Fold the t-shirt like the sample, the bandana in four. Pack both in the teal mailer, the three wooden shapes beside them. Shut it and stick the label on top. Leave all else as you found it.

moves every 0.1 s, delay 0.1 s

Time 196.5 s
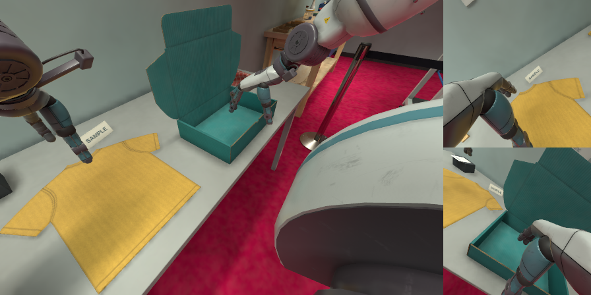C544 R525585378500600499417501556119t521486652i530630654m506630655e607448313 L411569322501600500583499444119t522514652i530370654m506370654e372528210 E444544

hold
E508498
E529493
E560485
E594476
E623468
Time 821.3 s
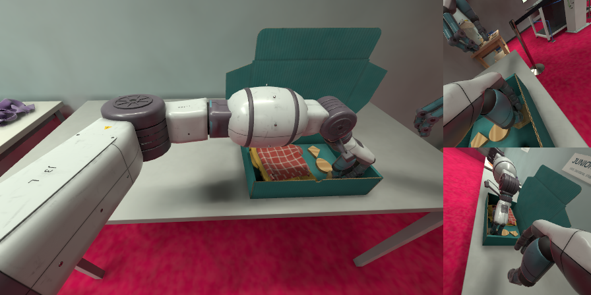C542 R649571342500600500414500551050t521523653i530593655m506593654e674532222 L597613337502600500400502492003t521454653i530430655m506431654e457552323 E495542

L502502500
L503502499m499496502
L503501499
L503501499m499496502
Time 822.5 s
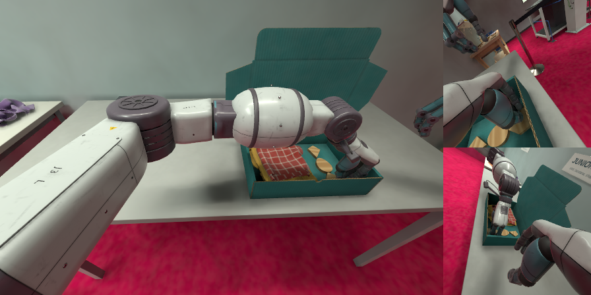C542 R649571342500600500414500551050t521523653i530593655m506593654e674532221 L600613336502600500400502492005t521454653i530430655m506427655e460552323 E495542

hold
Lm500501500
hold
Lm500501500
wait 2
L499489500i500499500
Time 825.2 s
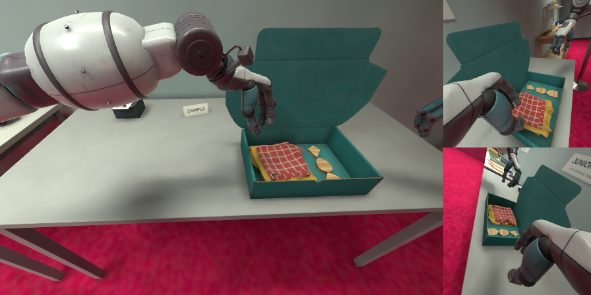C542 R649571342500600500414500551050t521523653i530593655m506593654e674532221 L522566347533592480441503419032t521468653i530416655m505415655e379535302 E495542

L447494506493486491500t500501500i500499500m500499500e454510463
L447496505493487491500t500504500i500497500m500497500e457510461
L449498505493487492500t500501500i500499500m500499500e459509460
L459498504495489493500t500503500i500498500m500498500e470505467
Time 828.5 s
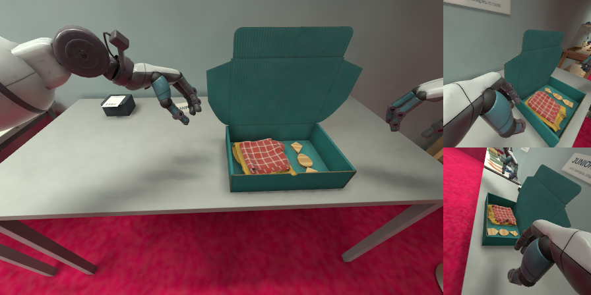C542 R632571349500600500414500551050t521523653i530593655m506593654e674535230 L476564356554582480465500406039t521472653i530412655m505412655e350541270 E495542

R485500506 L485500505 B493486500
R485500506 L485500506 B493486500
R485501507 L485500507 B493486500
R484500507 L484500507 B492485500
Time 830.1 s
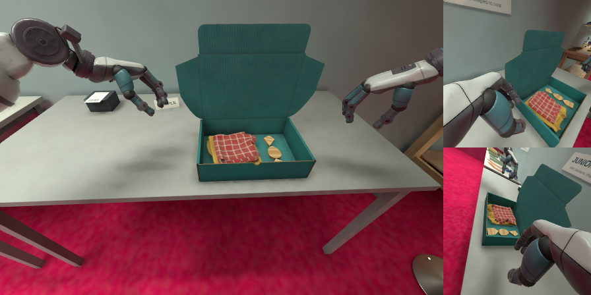C542 R606571360500600500414500551050t521523653i530593655m506593654e669541247 L449563367554582480465500406039t521472653i530412655m505412655e344543262 E495542

R483501508 L483500508 B492484499
R482500507 L483501507 B492484500
R483500506 L482500506 B492484500
R483500507 L482500506 B492484500
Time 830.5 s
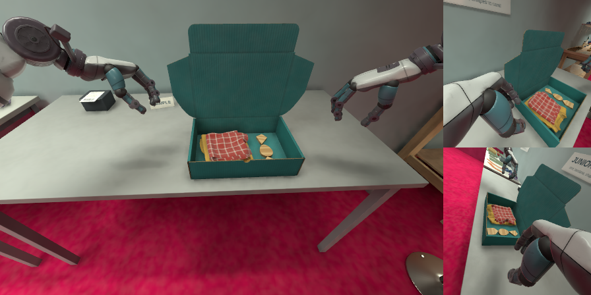C542 R597571363500600500414500551050t521523653i530593655m506593654e668542253 L441564370554582480465500406039t521472653i530412655m505412655e344544261 E495542

R484500507 L484500506 B492484500
R484500507 L484500507 B492485500
R484500507 L484500506e499496499 B492485500
R484500506 L484500506 B492485500
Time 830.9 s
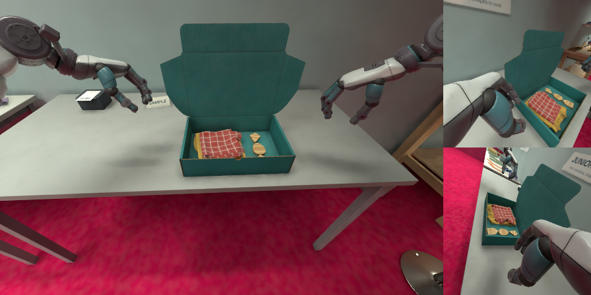C542 R590571366500600500414500551050t521523653i530593655m506593654e665544259 L434564373554582480465500406039t521472653i530412655m505412655e344544260 E495542

R484500506 L484500506 B492485500
R485500506 L486500506 B493486499
R486500506 L486500506 B493486499
R486500506 L486501506 B493486500
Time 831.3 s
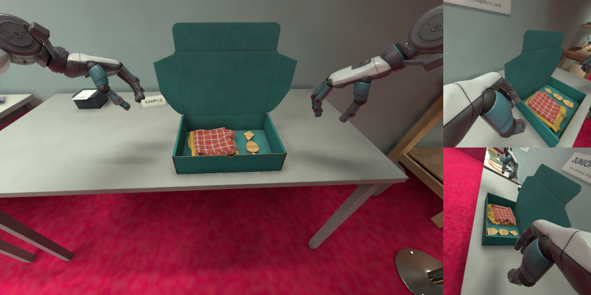C542 R585571368500600500414500551050t521523653i530593655m506593654e663545263 L429563375554582480465500406039t521472653i530412655m505412655e343544260 E495542

R486500506 L486500505 B493487500
R487499505e495499510 L487499505 B494488500
R487499505e496498508 L487500505 B494488500
R487500505 L487501505 B494488500
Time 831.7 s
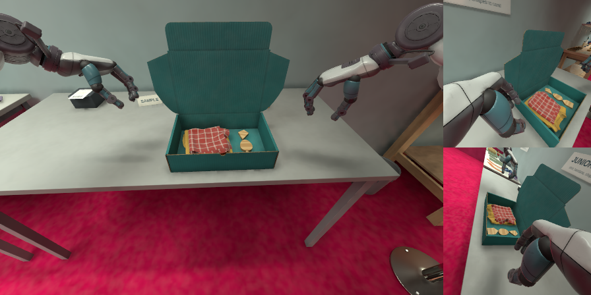C542 R579571371500600500414500551050t521523653i530593655m506593654e661545268 L423563377554582480465500406039t521472653i530412655m505412655e344544260 E495542

R488501505 L488500505 B494488500
R489500505 L489499504 B495489500
R489500504500499500500 L490499504 B495490500
R490500504 L490500504 B495491500
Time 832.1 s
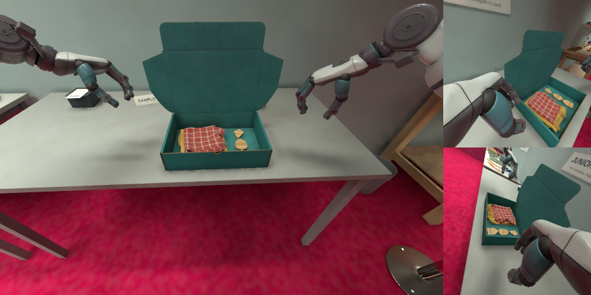C542 R574571373500600500414500550050t521523653i530593655m506593654e658546272 L418563379554582480465500406039t521472653i530412655m505412655e343544260 E495542

R490500504 L490501504 B495491500
R491500504 L490500503 B496492500
R492500503 L492500503 B496492500
R493500503 L493500503 B497493499
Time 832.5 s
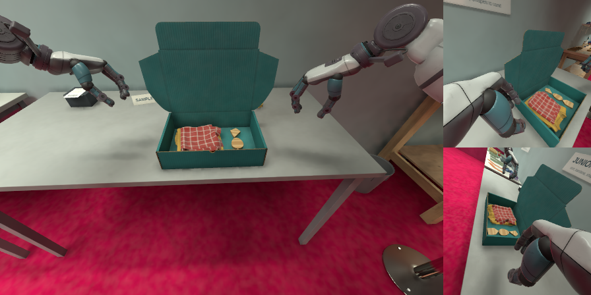C542 R570571374500600500413500550050t521523653i530593655m506593654e657547275 L414563381554582480465501406039t521472653i530412655m505412655e344545261 E495542

R493500503 L493501503 B497493500
R494500503 L494500502 B497494500
R495500502 L494501502 B497495500
R496499501 L495500502 B498496500
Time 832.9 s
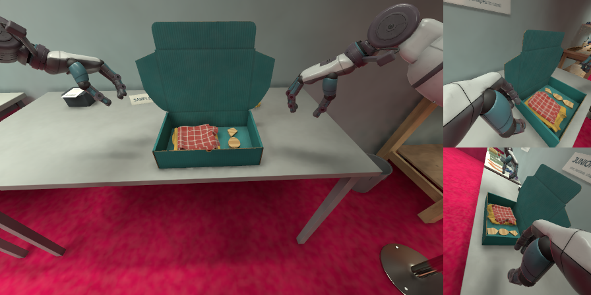C542 R567571375500600500413500550050t521523653i530593655m506593654e655547277 L411564381554582480465500406039t521472653i530412655m505412655e344545261 E495542

R496500501 L496500502 B498496500
R496500502 L497500502
L498500501 B499498500
R499500501
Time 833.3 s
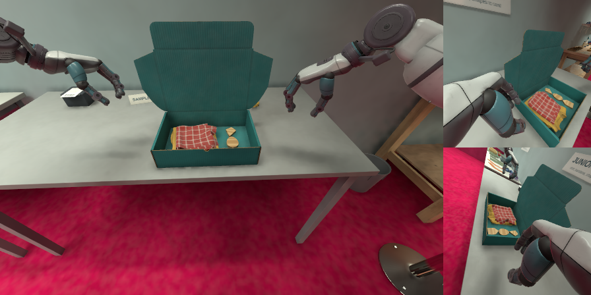C542 R565571376500600500413500550050t521523653i530593655m506593654e654547278 L410563382554582480465500406039t521472653i530412655m505412655e344545262 E495542

B499499500
R499500500 L499500500
hold
L500500500
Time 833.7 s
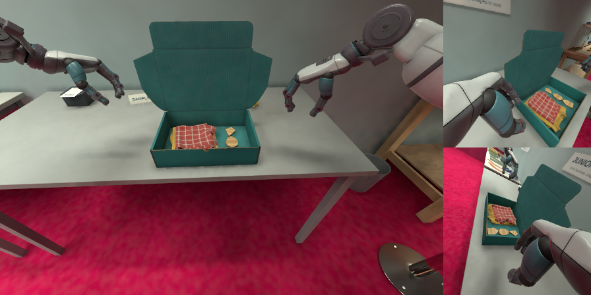C542 R565571376500600500413500550050t521523653i530593655m506593654e654547279 L409564382554582480465500406039t521472653i530412655m505412655e344545262 E495542

hold
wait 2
R503498503499503503500 L498499500500498499500
R505495507498506506500t500501500 L496498501500496497500
R508493512497510509500i500499500m500499500 L495497503501494496500
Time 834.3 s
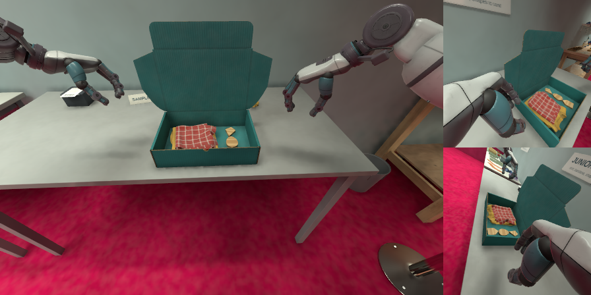C542 R566571377497600499415498552050t521523653i530593655m506593654e655547278 L409563382555582481467501406039t521472653i530412655m505412655e343545260 E495542

R508492514497512511500t500502500i500498500 L494497504501492495500
R509492516496513512500t500504500 L494497505501491494500
R508492516496513513500t500501500m500499500 L495497506500491493500
R506492517497514513500 L495497506500492494500
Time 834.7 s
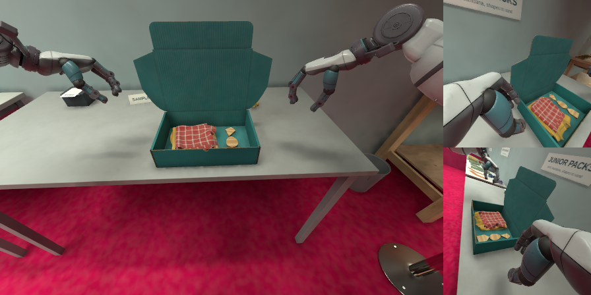C542 R568567383481598495426489566046t521525653i530591655m506592654e656549276 L407562385562577489478504403040t521472653i530412655m505412655e341546257 E495542

R505493516497514513500t500500499i500499500m500499500 L496497507501492494500
R504494516496513513500t500501500m500499500 L496497507501491494500
R504494516496513513500i500499500m500499500 L497497508501491494500
R503494517497514512500t500502500i500499500 L497497509501491494500
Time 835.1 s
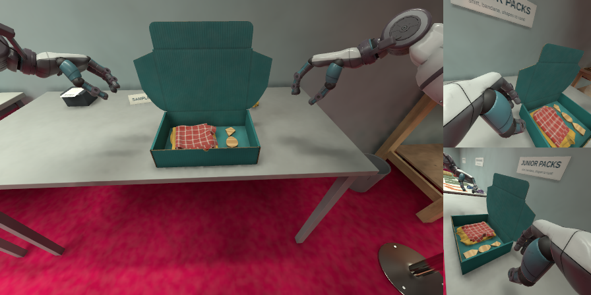C542 R570564389462593495443481580045t521526653i530591655m506591654e656550275 L405560388570572497490505401040t521472653i530412655m505412655e340547254 E495542

R503494517497514512500t500506499i500496500m500498500e503500495 L498497510501491494500
R501494517497513512500t500501500i500499500m500501500e502501496 L498497509501491494500
R501494517497513513500t500503500i500498500m500499500e502502496 L498497509501492494500
R501496517496514513500t500498500i500501500m500499500 L498498510501492494500
